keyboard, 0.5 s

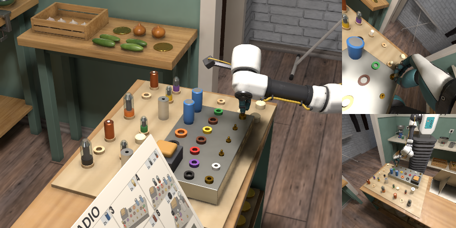R 208 781 1274, 1 100 -2, 32 1 95, 6, tips 14 36 125, 24 57 125, 6 56 125, -10 42 56, -22 42 51. Base. Camera 882, 0 53 85, 100 0 0

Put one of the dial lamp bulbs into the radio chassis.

> f1 s1 q18 z14 thumb -6 -25 6 index 2 18 4 middle 0 12 2 ring 0 -1 2
